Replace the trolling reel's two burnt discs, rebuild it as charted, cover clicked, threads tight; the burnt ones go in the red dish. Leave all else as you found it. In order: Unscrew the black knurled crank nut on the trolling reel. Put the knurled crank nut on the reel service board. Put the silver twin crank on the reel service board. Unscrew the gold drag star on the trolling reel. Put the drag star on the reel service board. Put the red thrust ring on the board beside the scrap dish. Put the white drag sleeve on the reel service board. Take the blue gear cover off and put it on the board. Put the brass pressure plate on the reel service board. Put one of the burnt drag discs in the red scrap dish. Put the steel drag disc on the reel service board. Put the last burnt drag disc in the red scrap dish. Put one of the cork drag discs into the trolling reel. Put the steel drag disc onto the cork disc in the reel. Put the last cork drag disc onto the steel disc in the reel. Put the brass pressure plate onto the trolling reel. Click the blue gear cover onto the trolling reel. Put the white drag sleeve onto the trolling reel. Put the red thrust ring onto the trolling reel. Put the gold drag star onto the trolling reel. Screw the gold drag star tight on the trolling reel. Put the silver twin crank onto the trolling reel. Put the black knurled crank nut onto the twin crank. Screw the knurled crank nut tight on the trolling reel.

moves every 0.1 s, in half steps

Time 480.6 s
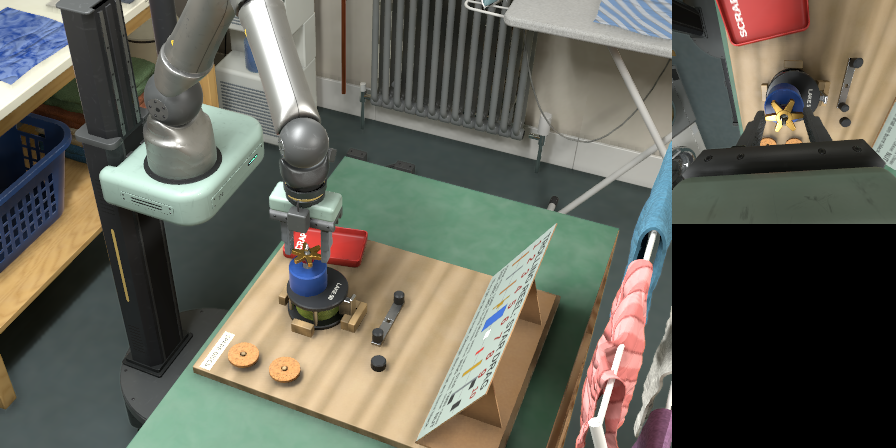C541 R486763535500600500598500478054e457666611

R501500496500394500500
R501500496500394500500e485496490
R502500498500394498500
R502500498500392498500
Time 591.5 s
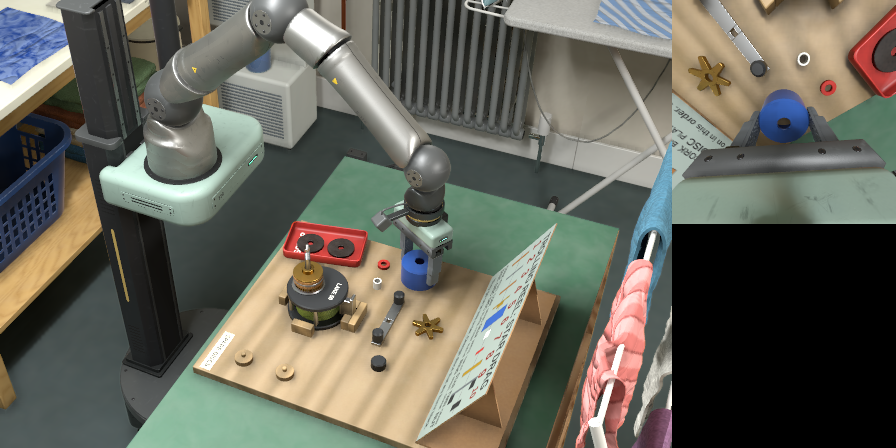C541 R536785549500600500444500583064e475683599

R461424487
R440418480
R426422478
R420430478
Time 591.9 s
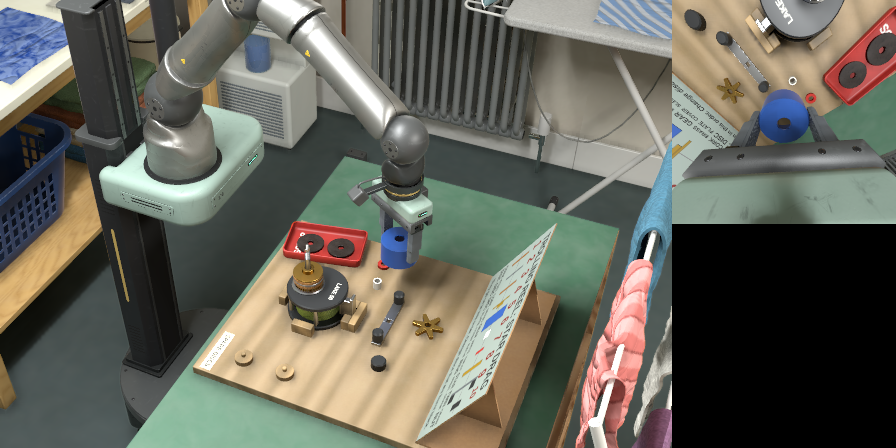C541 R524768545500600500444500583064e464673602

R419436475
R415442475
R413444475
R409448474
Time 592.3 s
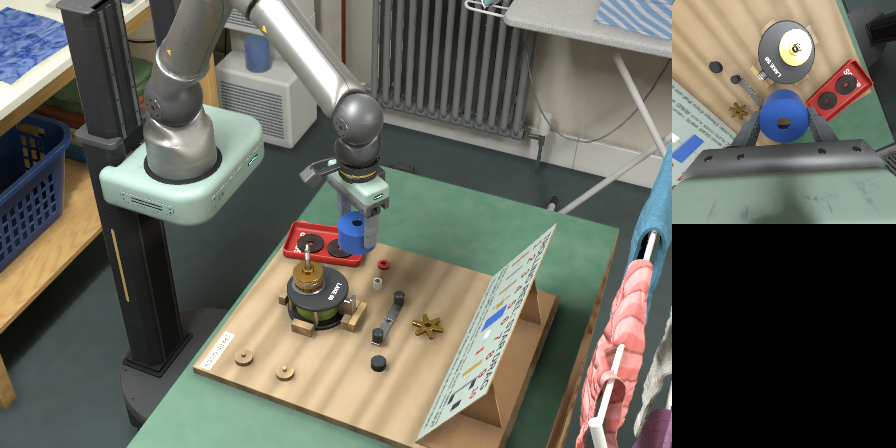C541 R505755540500600500444500583064e451665605

R409454472
R420468476
R442486482
R465498489
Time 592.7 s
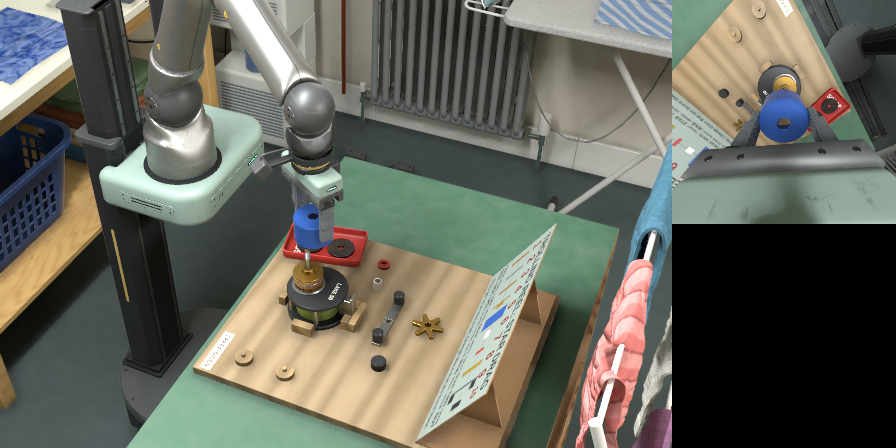C541 R488748535500600500444500583064e442662608

hold
hold
hold
R500500500
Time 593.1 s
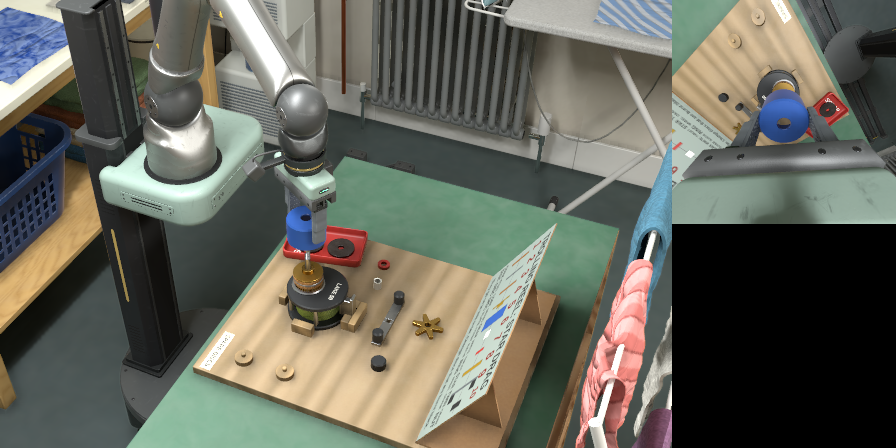C541 R486748534500600500444500583064e442661608

hold
hold
R500516500
R500534498
R502550498
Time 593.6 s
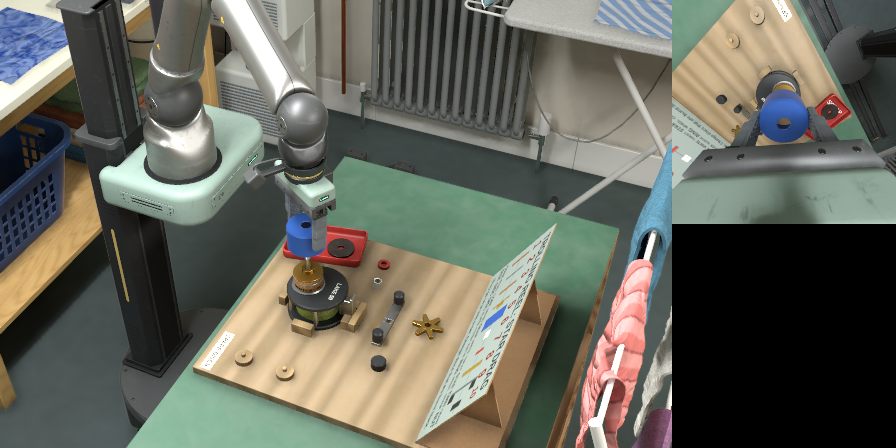C541 R486753534500600500444500583064e442662607

R500558500
R500560500
R500556500
R500550500
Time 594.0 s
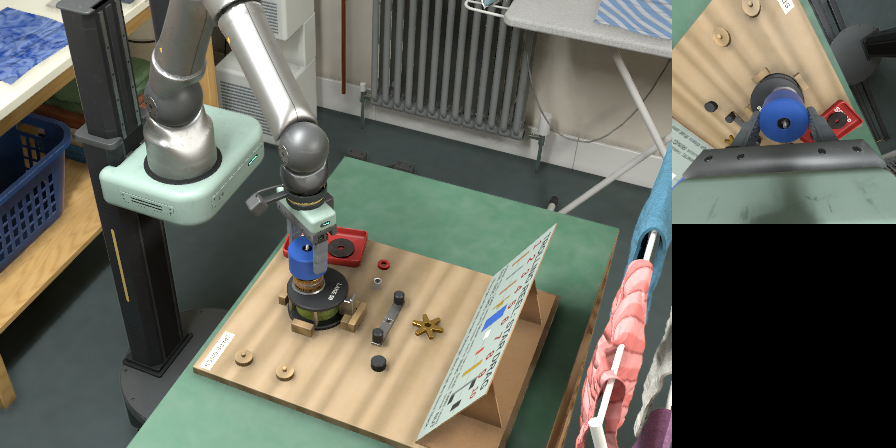C541 R486766534500600501444499583064e445664603

R500544500
R500540500
R500534500e515508494
R498524502
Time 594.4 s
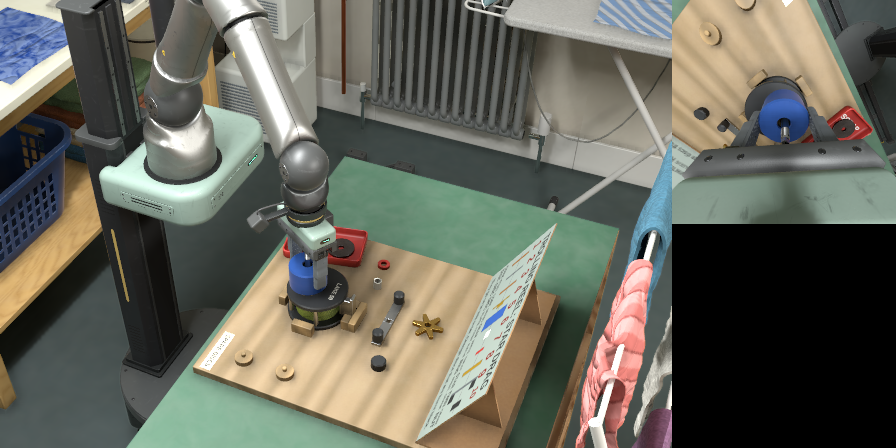C541 R486774534500600500444499583064e448667600

R500512500
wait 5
R500506500
R500510500
R500512500
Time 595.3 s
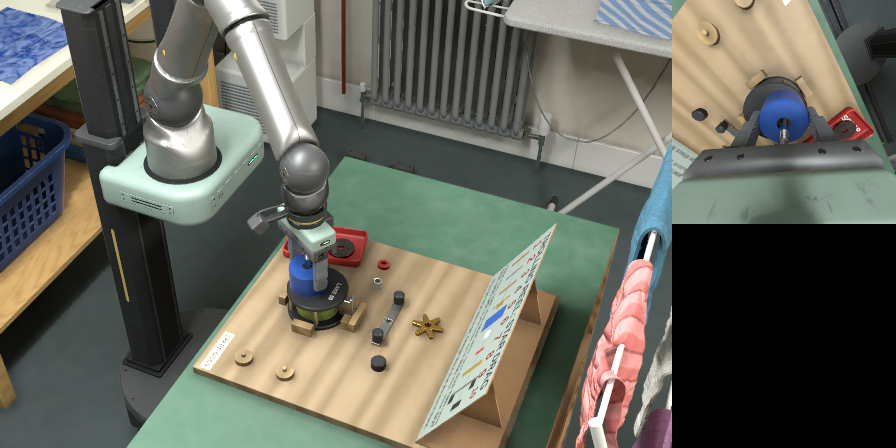C541 R486775534500600500444500583064e449667600

R500516500
R500518500
R500520498
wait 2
R500512498
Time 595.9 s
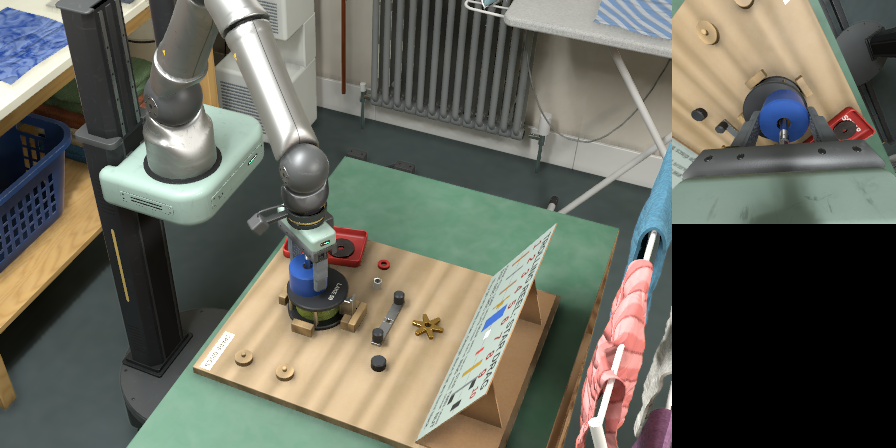C541 R486775534500600500444500583064e449667600

R500504498
R500500498
R500496498
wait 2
R500498498
R500500498500500500512
hold
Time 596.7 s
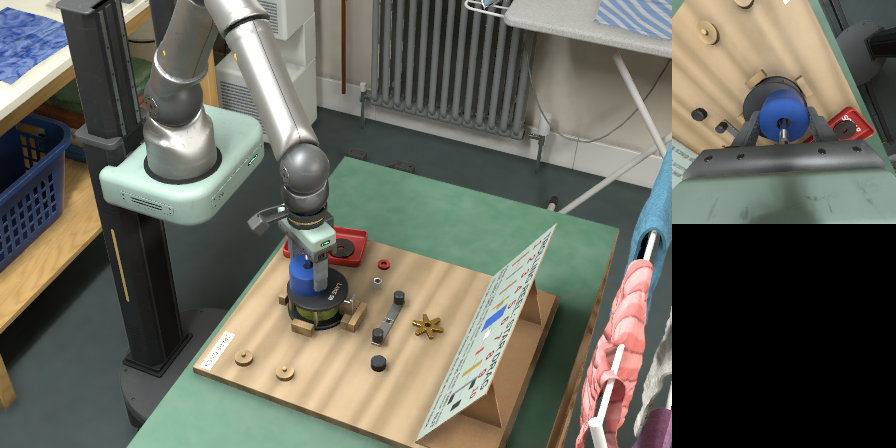C541 R486775534500600500444500583064e449667600

hold
hold
hold
hold
hold
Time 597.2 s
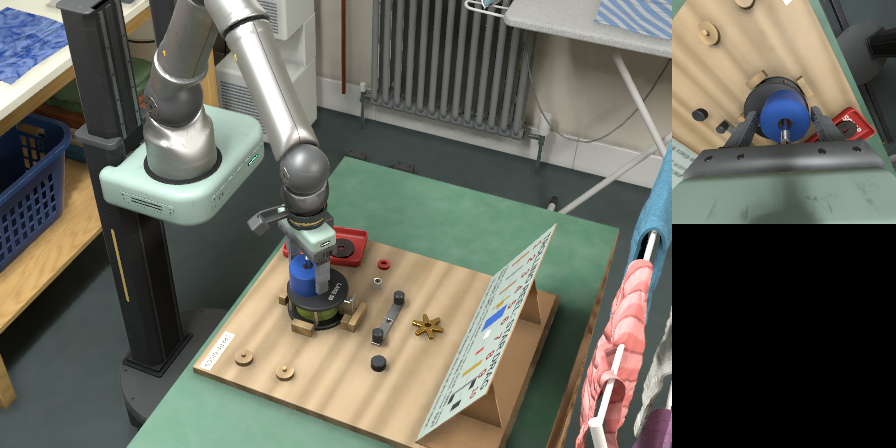C541 R486775534500600500444500583076e449667600

hold
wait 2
R500476500
R500450500
R500430502
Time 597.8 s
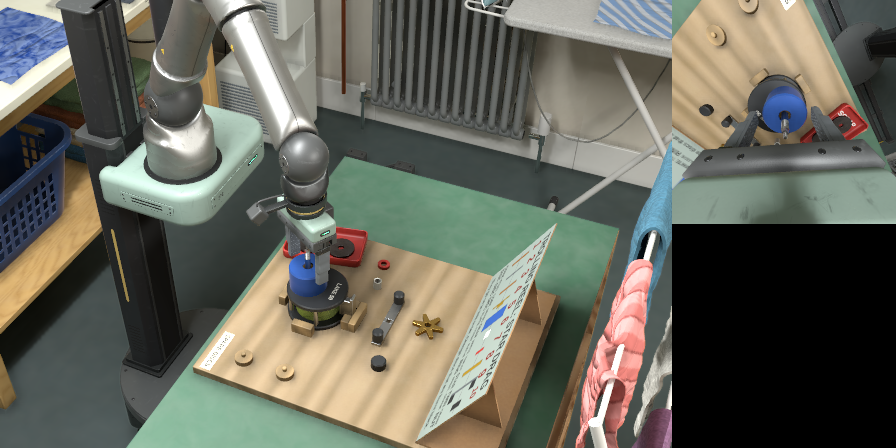C541 R486768534500600500444500583076e447666602

R500422500
R500422500
R502434502500500500460
R521474509500500500460
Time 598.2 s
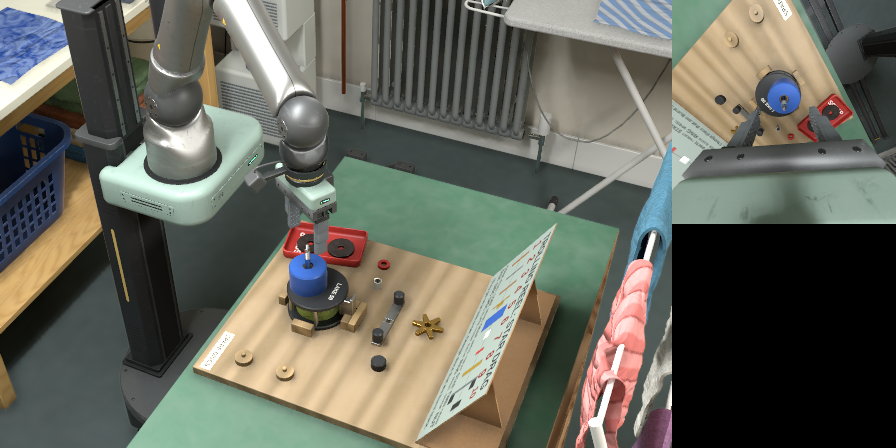C541 R487752534500600500444500583055e443662607

R542514516500500500460
R560546522500500500486
R569564525
R573576528
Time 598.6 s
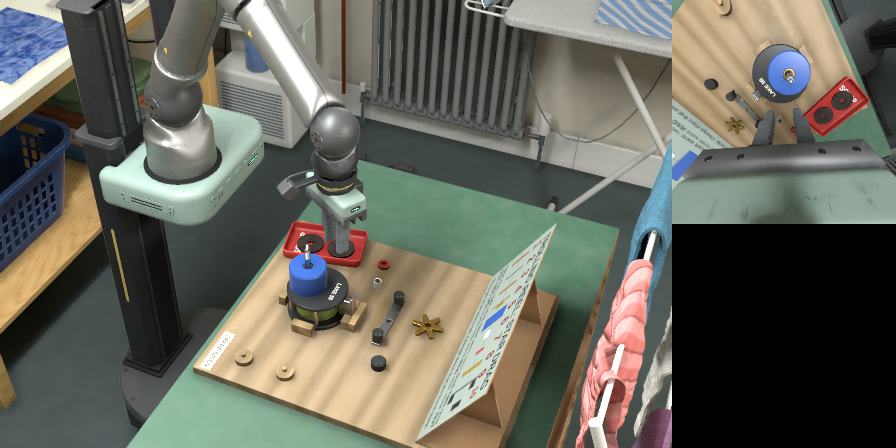C541 R501763539500600500444500583026e450665605

R571578525
R565578527
R561576524
R546562516
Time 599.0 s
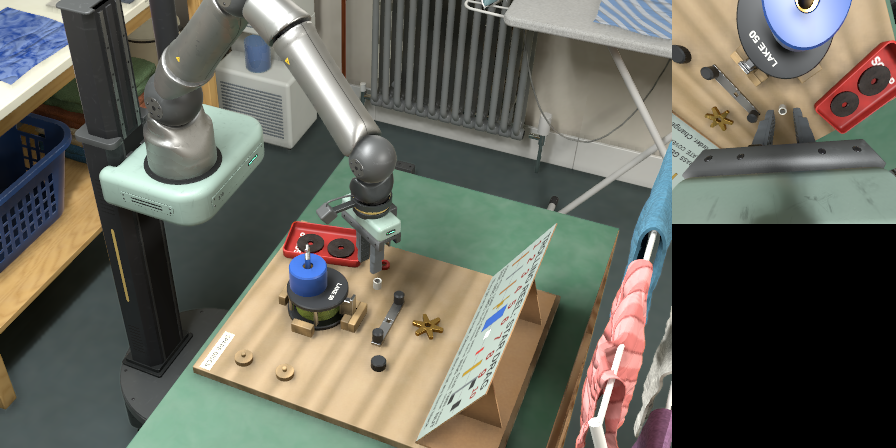C541 R515780545500600500444500583026e461672601

R529544510
R511520506
R504506502
hold
hold
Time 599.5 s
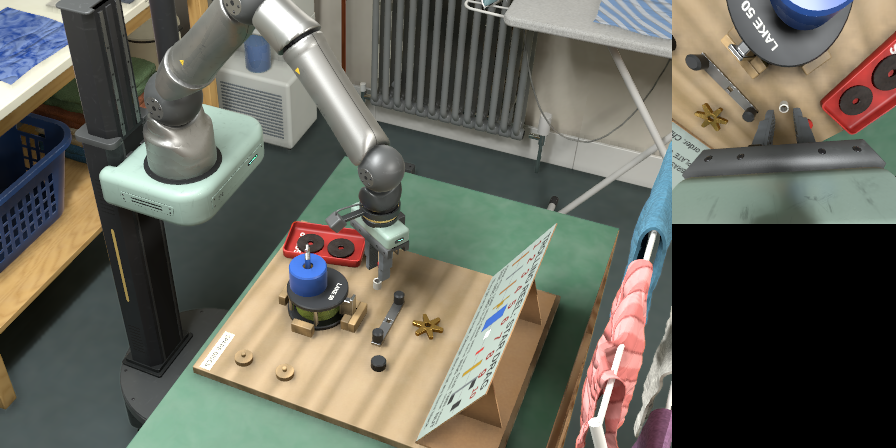C541 R517785546500600500444500583026e465675599

hold
R500512500
R500526500
R500532500
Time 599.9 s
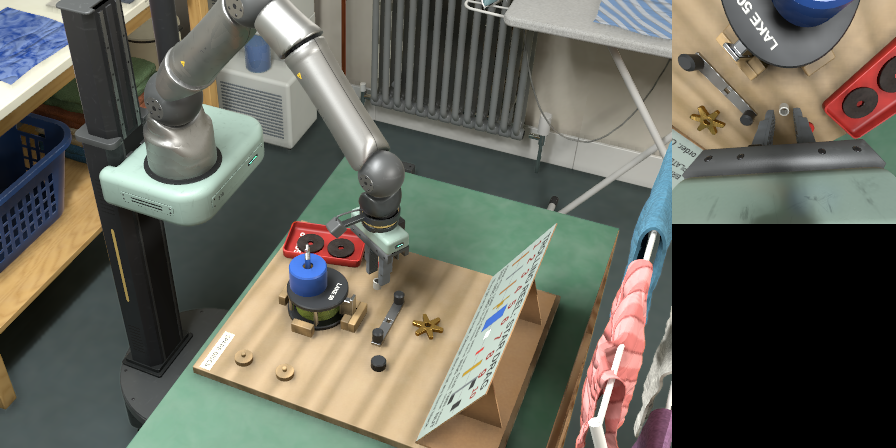C541 R517788546500600500444500583026e466676599

R500530500
R500522500
R500512500
hold
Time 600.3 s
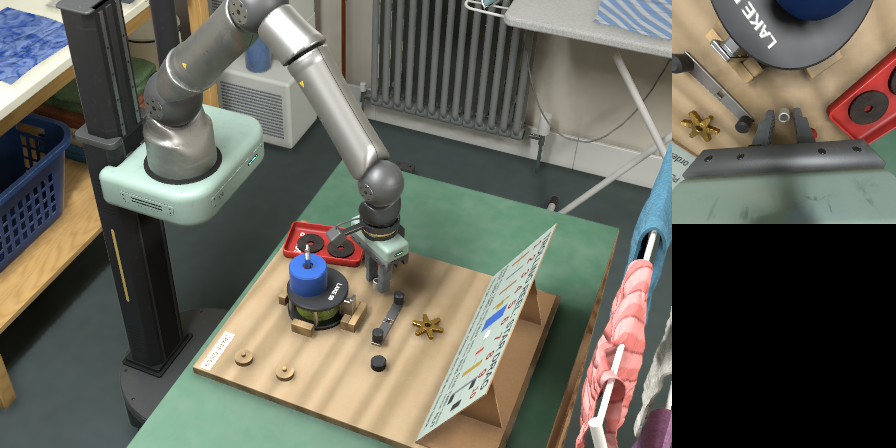C541 R517792546500600500444500583026e467678597

hold
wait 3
R500500500500500500485
hold
hold
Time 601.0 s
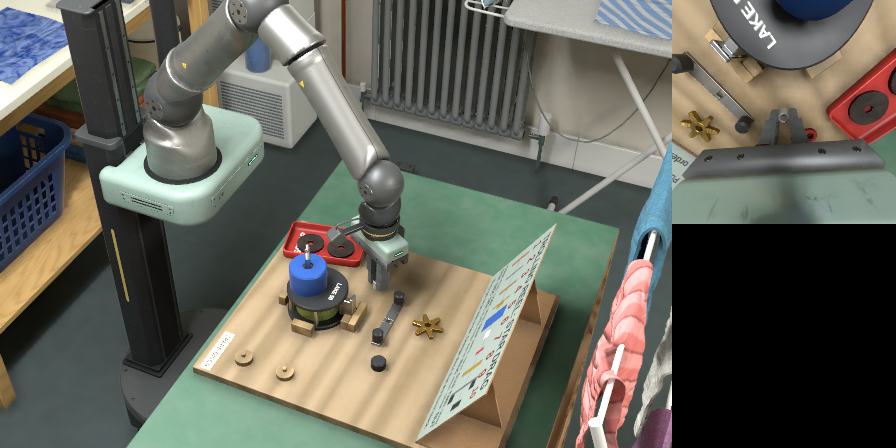C541 R517792546500600500444500583014e467678597

hold
R500488500
R498466500
R490442497
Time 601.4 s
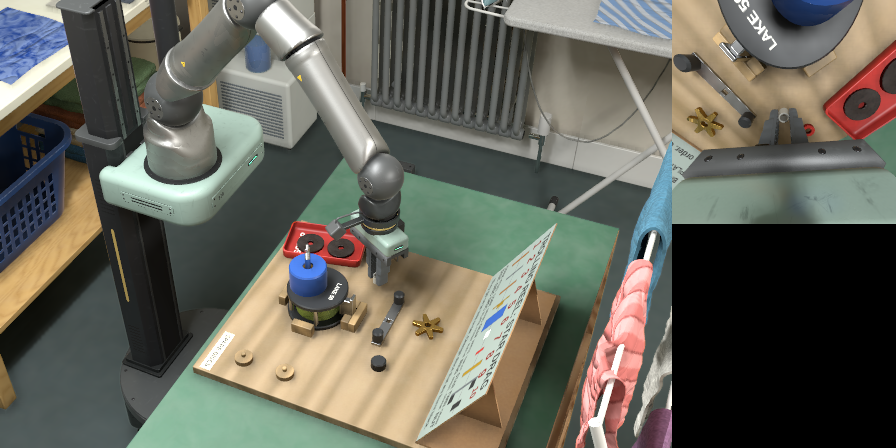C541 R517787546500600500444500583014e466677598

R477422491
R462412485e458464525
R450412481e456466525
R442420478
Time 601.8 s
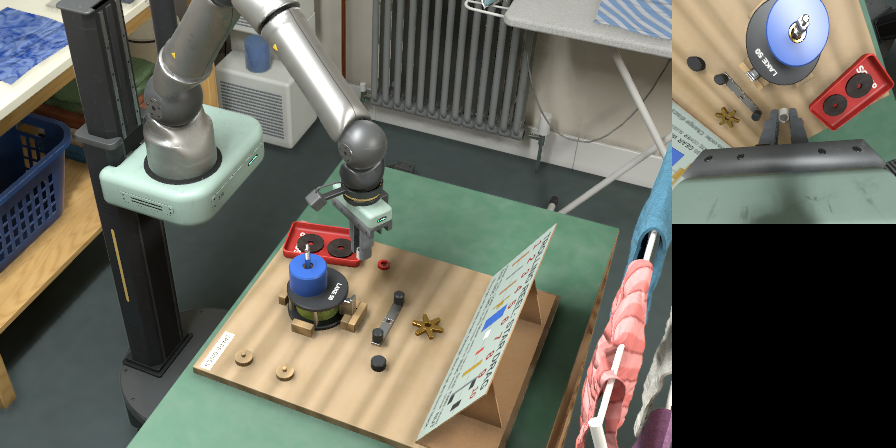C541 R508768542500600500444500583014e457669603

R433426475
R429434475
R427440472
R433454475
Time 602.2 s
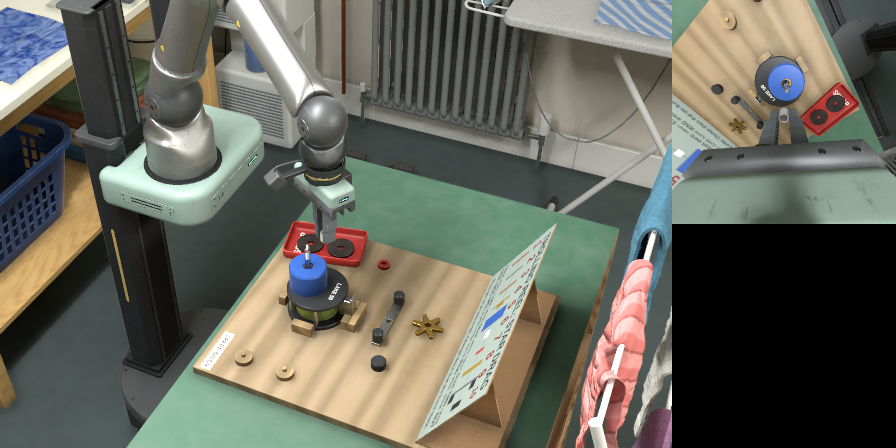C541 R492754536500600500444500583014e446663607

R448474481
R471492488
R489500494
hold
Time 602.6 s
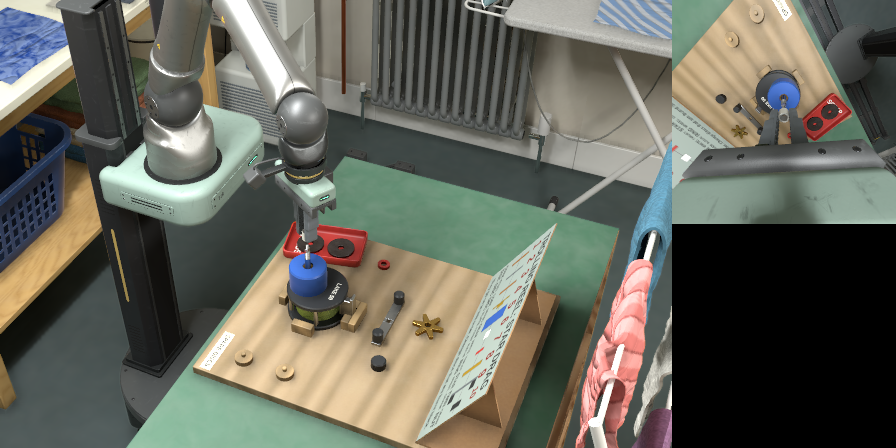C541 R486752534500600500444500583014e443662607

hold
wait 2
R500508498
R500518498
R500524500
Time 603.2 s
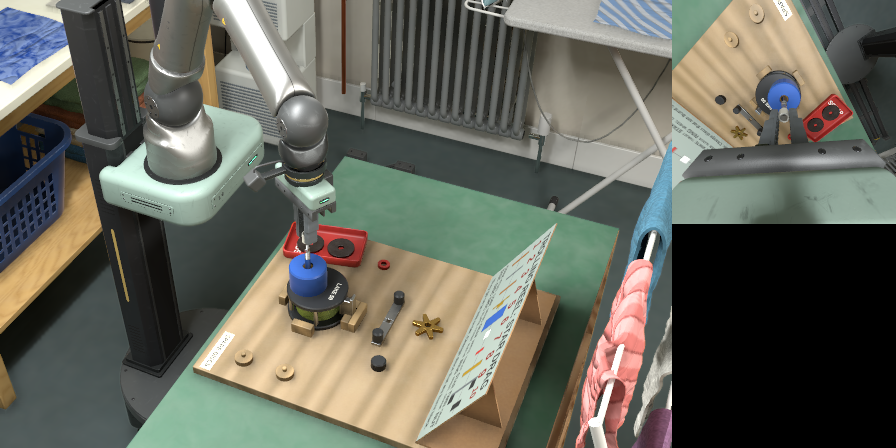C541 R486754534500600500444500583014e443662607

R500522500
R500522500
R500522500
R500526500
